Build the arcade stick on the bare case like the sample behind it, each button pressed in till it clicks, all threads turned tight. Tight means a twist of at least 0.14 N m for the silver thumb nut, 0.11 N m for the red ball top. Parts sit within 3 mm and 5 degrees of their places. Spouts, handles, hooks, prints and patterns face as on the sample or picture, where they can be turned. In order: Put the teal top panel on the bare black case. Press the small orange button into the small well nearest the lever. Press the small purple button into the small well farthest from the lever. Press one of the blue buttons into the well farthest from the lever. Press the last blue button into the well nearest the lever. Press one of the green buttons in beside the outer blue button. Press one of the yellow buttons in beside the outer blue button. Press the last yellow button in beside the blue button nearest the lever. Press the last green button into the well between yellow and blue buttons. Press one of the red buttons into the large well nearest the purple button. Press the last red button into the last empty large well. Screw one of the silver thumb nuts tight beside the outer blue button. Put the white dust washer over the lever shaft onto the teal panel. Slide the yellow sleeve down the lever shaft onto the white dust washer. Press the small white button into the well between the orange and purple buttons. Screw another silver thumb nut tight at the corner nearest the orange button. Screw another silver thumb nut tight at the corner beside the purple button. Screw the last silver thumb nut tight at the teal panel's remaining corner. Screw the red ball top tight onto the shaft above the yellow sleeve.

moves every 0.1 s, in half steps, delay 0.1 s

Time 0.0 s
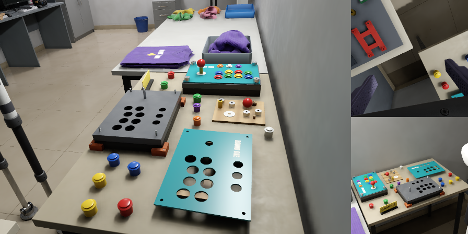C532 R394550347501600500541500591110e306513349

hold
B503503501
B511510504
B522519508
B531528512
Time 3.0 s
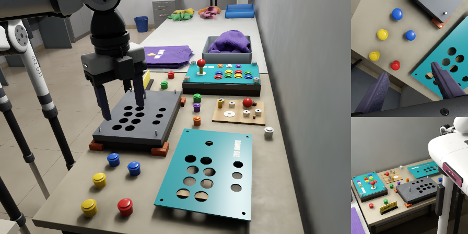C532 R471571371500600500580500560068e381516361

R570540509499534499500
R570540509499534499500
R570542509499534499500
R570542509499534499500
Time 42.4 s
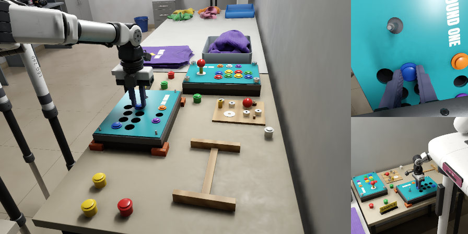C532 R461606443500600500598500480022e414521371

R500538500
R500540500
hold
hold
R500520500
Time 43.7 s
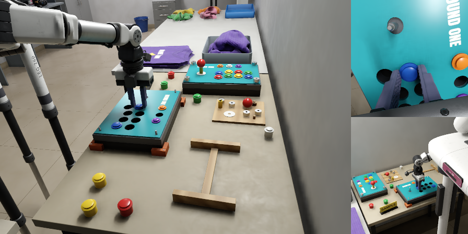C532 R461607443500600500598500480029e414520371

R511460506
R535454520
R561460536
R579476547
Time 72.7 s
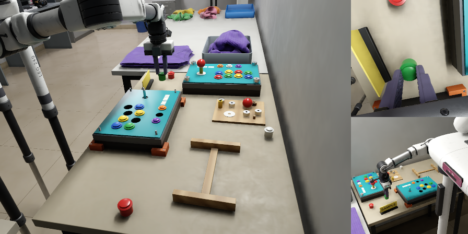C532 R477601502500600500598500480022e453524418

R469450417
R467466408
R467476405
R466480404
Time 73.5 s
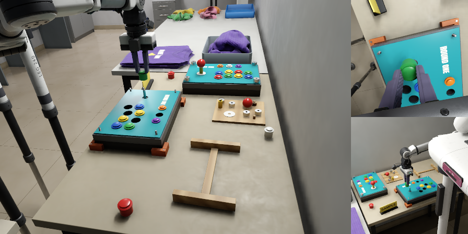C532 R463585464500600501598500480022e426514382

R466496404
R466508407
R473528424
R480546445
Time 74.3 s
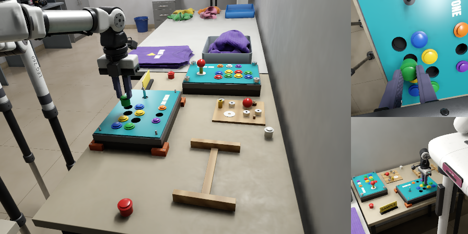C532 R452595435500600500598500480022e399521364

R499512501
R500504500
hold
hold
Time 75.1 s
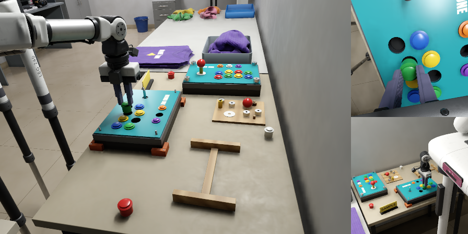C532 R453599435500600500598500480022e399523364

R500514500
R500516500
R500520500
R500524500
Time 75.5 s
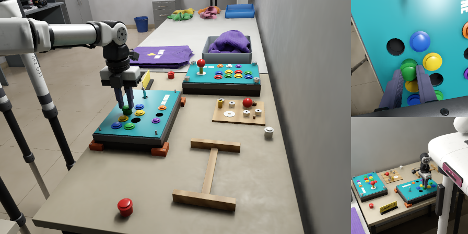C532 R453602435500600501598500480022e400524363

R500524500
R500522500
R500526500
R500538497499500501500
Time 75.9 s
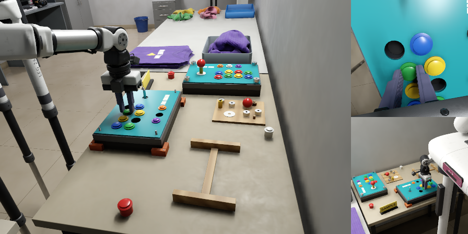C532 R453606435501600500598499480022e401526363

R500538497
R500536497
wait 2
R500518497
R500504497500500500510
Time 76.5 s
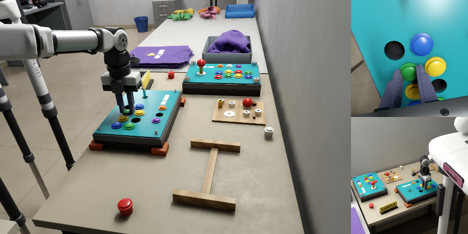C532 R453606435501600500598499481022e402527364

R500502497500500500505
hold
R500502500
hold
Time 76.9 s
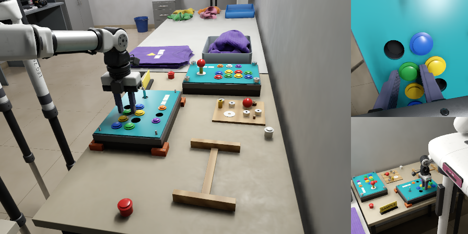C532 R452606435500600500598500480029e401526363

hold
R501498499
R502478496
R502458487
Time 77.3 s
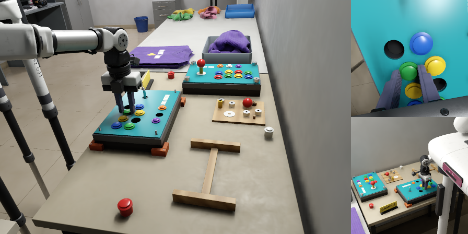C532 R453606434500600500598500480027e401526363

R503454456
R510464423499500501503
R513480401
R513496393501500501500
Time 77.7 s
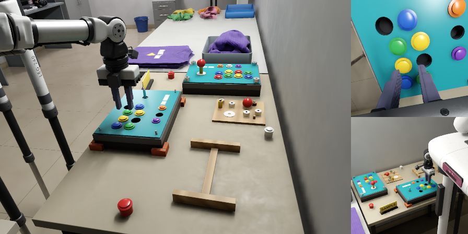C532 R454597423500600500598500481027e392522362

R513504390
R513508390
R513510393
R513510393
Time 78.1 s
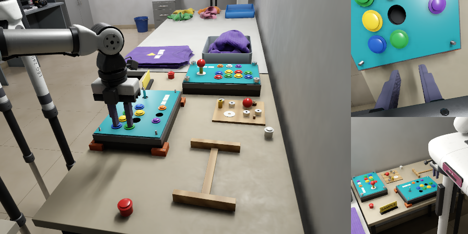C532 R457598399500600501598500481030e379524359

R514510392
R514508392
R513508393
R511510394
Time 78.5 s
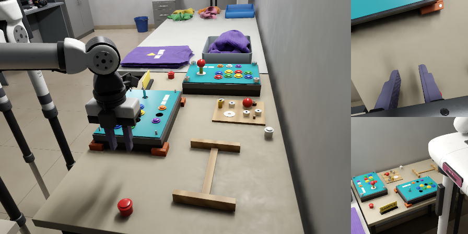C532 R461600375500600500598500481030e373527357

R511512403
R511512414
R510514431
R506516448
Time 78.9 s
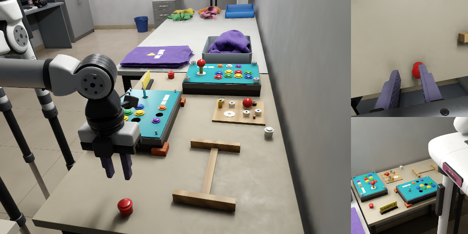C532 R463602355500600500598500481030e373530357

R506516468500500500500
R504512483
R502508493
hold
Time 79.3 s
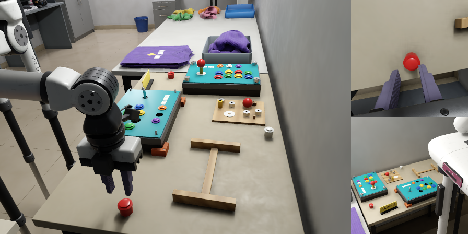C532 R464605349500600500598500481030e375533357

hold
hold
R503516500
R504532499
R504538499
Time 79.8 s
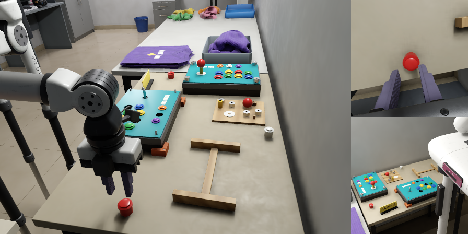C532 R465607348500600500598500480030e376534357

R503532500
R501522501
R500514500
hold
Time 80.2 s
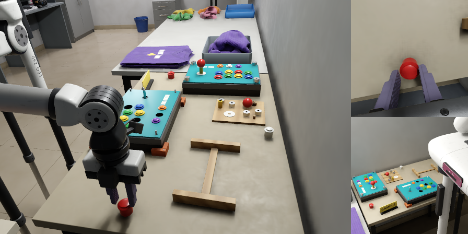C532 R465613348500600500598500480030e377537356

R500502500
R500500500500500500469
hold
hold
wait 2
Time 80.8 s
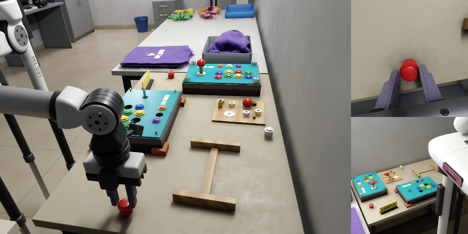C532 R465614348500600500598500480030e377538356

hold
hold
hold
R500478508
R499456523
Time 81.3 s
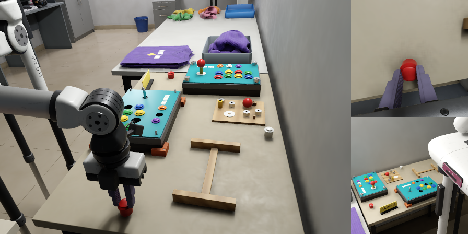C532 R465614349500600500598500480022e377538356

R497448549e493476501
R496452575
R495460595
R496470605500500500500
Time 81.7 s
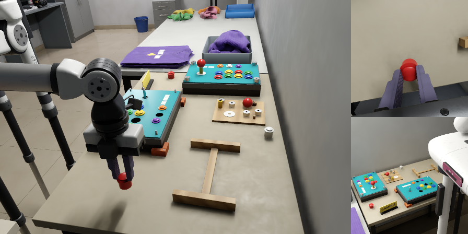C532 R464603361500600500598500480022e375532357

R496476607
R494478609
R494478609
R495480610
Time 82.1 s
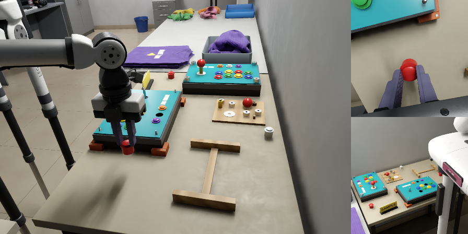C532 R463598385500600500598500480022e377527358

R495480610
R494482609
R494488600
R496496588
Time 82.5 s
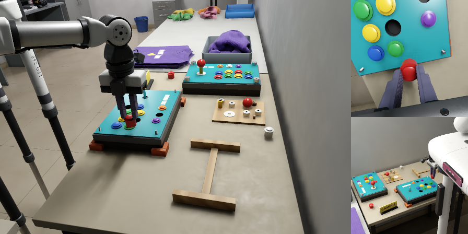C532 R461594408500600500598500480022e385523360

R497506571
R498514554
R499520531
R498518513
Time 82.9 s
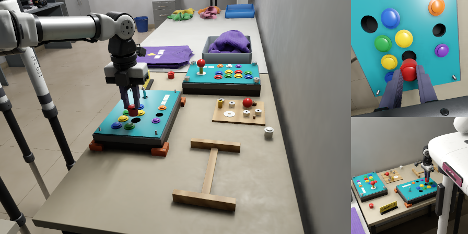C532 R460596423500600500598500481022e394522362

R500510503
R500504500499500499500
hold
R500500500
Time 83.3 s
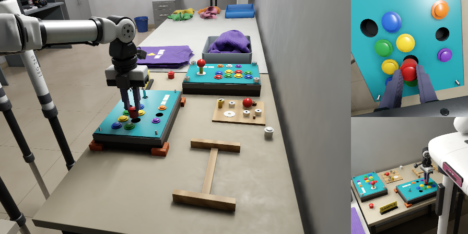C532 R460598423500600500598500480022e396523362

hold
R503506500
R503514500
R503516500
R501514499
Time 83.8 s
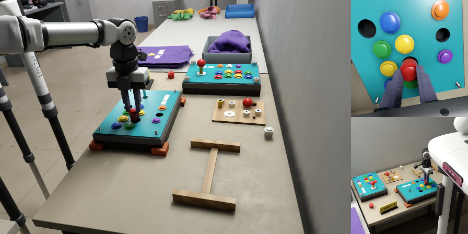C532 R461600423500600500598500480022e396523362

R500514500
R500516500
R500520500
R500524500
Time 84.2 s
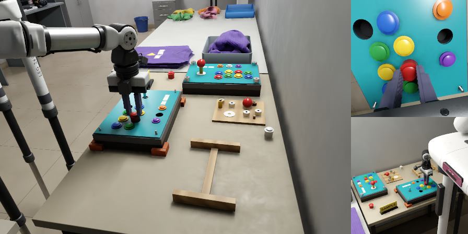C532 R461603423500600500598500480022e397525362

R500524500
R500522500
R500526500
R500538500
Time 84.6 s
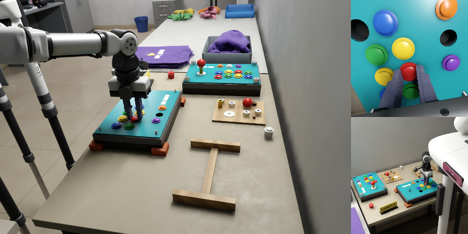C532 R461606423501600500598499480022e398527362

R500538500
R500538500
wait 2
R500520500
R500506500501500501510
